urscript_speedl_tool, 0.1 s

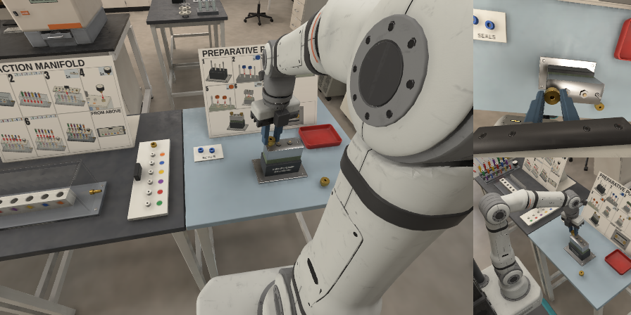R 95 429 463, 1 100 1, 93 -1 36, 25. Camera 1423, 0 74 67, 100 0 0

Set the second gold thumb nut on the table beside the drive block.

speedl(in_tool([0.000, 0.000, 0.000, 0.02, 0.01, -1.35]), a=5)
rq_move(207)
